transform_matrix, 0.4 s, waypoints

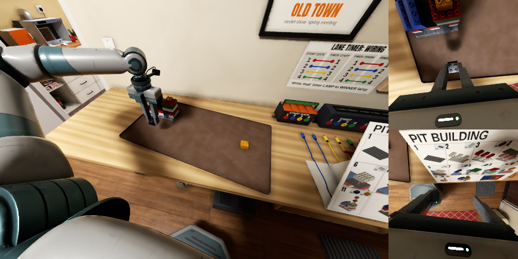R 415 -436 253, 0 0 -100, 0 -100 0, 128. L 474 391 93, -1 0 -100, 5 -100 0, 30. Base. Head 23 46. Camera 128 32 499, 64 27 -72, 39 -92 0
right matrix: 1.000 0.000 -0.002 0.415 0.000 -1.000 0.001 -0.436 -0.002 -0.001 -1.000 0.253; gripper: 0.128
left matrix: 0.999 0.046 -0.008 0.474 0.046 -0.999 -0.003 0.391 -0.008 0.003 -1.000 0.093; gripper: 0.030
base: 0.000 0.000 0.000
head: 0.403 0.794

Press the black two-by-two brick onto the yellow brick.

right matrix: 1.000 0.000 -0.004 0.415 0.000 -1.000 0.001 -0.436 -0.004 -0.001 -1.000 0.253
left matrix: 0.999 0.052 -0.002 0.580 0.052 -0.999 -0.002 0.393 -0.003 0.002 -1.000 0.149; gripper: 0.000
